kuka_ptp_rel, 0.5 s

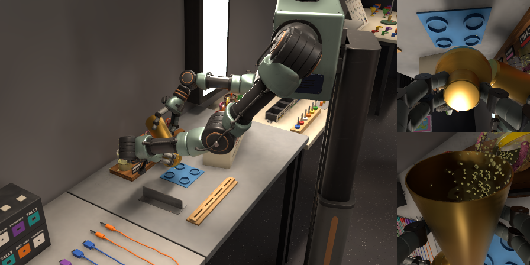R joints 10 16 80 53 -69 113, 560 -222 139, 38 55 -74, -41 -62 -67, 63, tips 0 -41 145, 12 40 146, -12 40 146. L joints 29 -9 46 46 -91 153, 490 -35 141, -26 -79 -56, 91 -39 13, 30, tips 0 23 145, 12 -24 147, -12 -23 147. Torso joints 943. Base. Camera 102 1249 970, 18 -86 -48, -98 -20 0

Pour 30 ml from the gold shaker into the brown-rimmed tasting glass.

R: PTP_REL {A1 -2.13, A2 8.62, A3 -1.48, A4 11.00, A5 0.08, A6 -2.91}
R: GRIP(48.4)
L: PTP_REL {A1 0.13, A2 -0.52, A3 -0.72, A4 0.16, A5 1.24, A6 3.06}
L: GRIP(14.7)
